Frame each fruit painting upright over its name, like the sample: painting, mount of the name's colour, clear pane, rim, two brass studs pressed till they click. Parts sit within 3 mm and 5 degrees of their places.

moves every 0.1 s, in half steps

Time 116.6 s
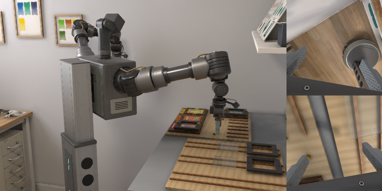C514 R592649655500600501472501404110e575557604 L450612831500600500552500415110e393527812

R532502375
R529508384
R522528415
R512542452
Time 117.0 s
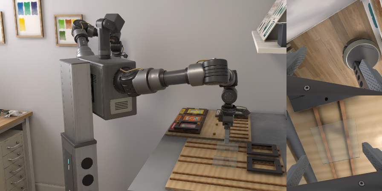C514 R597653633500600501472501404110e569561585 L450611831500600500552500415110e393527812

R505530482
R502510496
hold
hold
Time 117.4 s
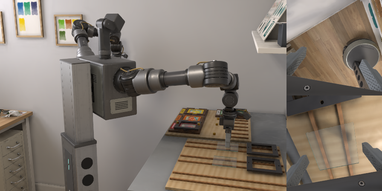C514 R598656632500600500472500404110e569564583 L450612831500600500552500415110e393527812

R497514501
R497526501
R499526502
R501518503
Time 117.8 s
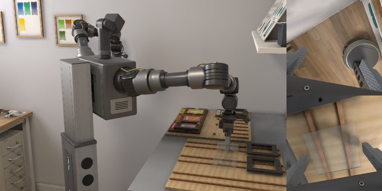C514 R597660632500600500472500404110e570565584 L450612831500600500552500415110e393527812

R500512500
Re501514498
R500502500
hold
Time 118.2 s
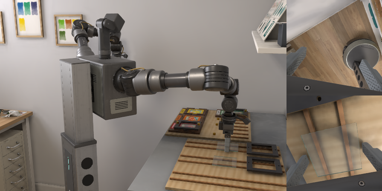C514 R597661632500600500472500404110e570568584 L450612831500600500552500415110e393527812

hold
R500498500500500500485
hold
hold
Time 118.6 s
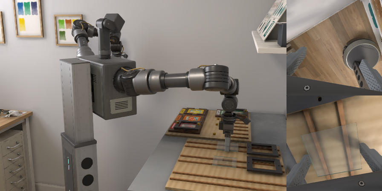C514 R597661632500600500472500404099e570568584 L450612831500600500552500415110e393527812

hold
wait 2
R499474502
R497450510
R489440542
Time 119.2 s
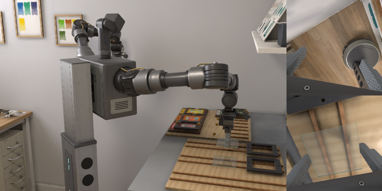C514 R597655634500600501472501404099e570565583 L450611831500600500552500415110e393527812

R479448575
R475468600e525468577
R472490609e527474594
R472498614e526484600
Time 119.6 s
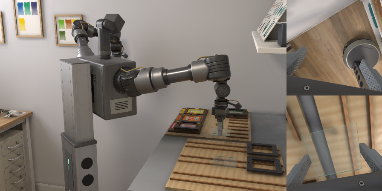C514 R591649655500600500472500404099e574559598 L450612831500600500552500415110e393527811

R471500611
R471500611
R471500611
R471500611
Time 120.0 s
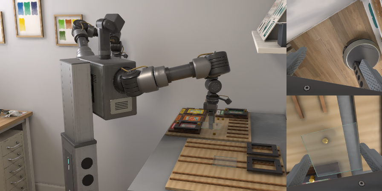C514 R585649679500600500472500404099e578558620 L450611831500600500552500415110e393527811

R472500612
R471500611e491498611
R472498609e485496605
R472498609e479498604
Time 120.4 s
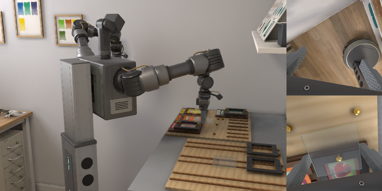C514 R580649700500600500472500404099e577558643 L450612831500600500552500415110e393527811

R471500611
R472500612
R472500612
R472500609
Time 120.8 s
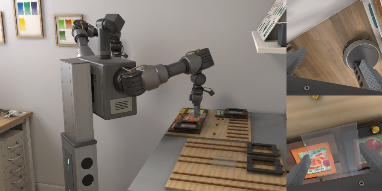C514 R573649727499600500472500404099e569560667 L450612831500600500552500415110e393527811

R473502603
R479518577
R486532547
R496526520
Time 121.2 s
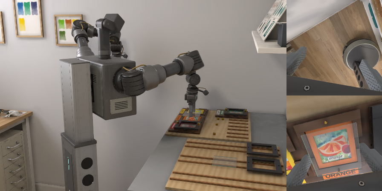C514 R569653742500600500472500404099e560565684 L449612832500600500552500415110e393527811

hold
hold
hold
hold
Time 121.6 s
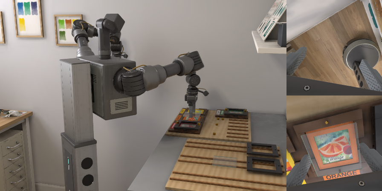C514 R569654742500600500472500404099e560566684 L450612831500600500552500415110e393527811

hold
R500514500505500503500
R499524502510500503500
R499522502507500504500
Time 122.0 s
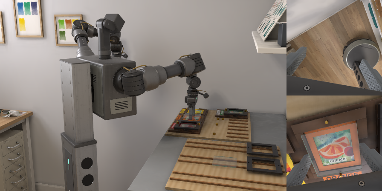C514 R569657743498600504472504404099e562568682 L450612831500600500552500415110e393527812

R500510500504500502500
R500504500
R503502499
R504502497499500497500
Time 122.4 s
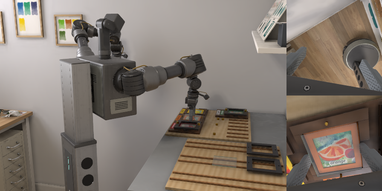C514 R569658743498600505472504404099e563569681 L450612831500600500552500415110e393527811

R504502497498500495500
R499500497498500495500
R498500495
R499502497496500500500
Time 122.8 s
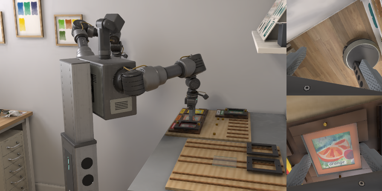C514 R569658742501600504472504404099e562569682 L450612831500600500552500415110e393527811

R500504500493500501500
R500506500
R499504502497500501500
hold
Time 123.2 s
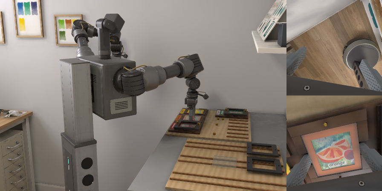C514 R569659742500600500472500404099e560569685 L450612831500600500552500415110e393527811

hold
hold
R501504498500500500510
R501502498500500500508
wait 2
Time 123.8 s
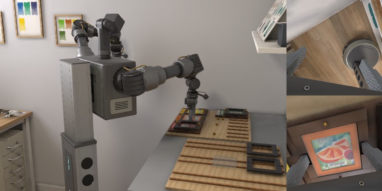C514 R569659742500600500472500404109e560569685 L450612831500600500552500415110e393527811

hold
R500500500
hold
hold
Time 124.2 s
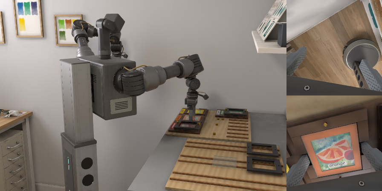C514 R569659742500600500472500404107e560569685 L450612831500600500552500415110e393527811

hold
hold
R499472497500502500500
R503446490500506500460
R522446455500520500460e527458453
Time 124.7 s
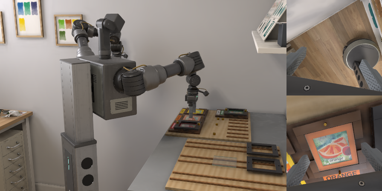C514 R570654742500600500470500405106e560566683 L450612832500600500552500415110e393527811

R539464414500534500460e546454418
R550482388500540500460e554468397
R553494379499544502460e553484388
R552500380499546502472
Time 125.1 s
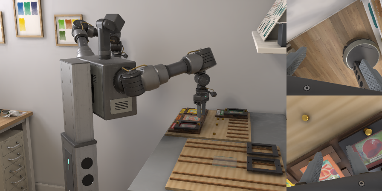C514 R581649717500600500441500419041e571559663 L450612831500600500552500415110e393527811

R552500385500544500500
R553500383500544500500
R552500380500544500500e522500390
R553500379500544500500e510486399
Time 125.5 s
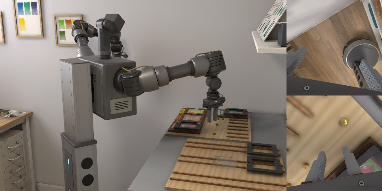C514 R590649695500600500420500439035e578560638 L450612831500600500552500415110e392527811

R554500381500544500500e503486400
R551500382499546502500
R551498382499546502500
R554500381498544499500
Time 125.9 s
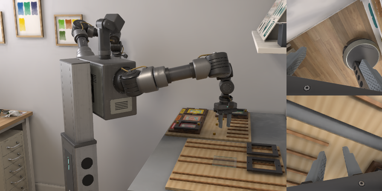C514 R603649667500600500404500473035e578559617 L450612831500600500552500415110e393527811

R554500381498544499500
R553500383500544500500e486506425
R554500381500544500500e484502433
R552500385498544499500
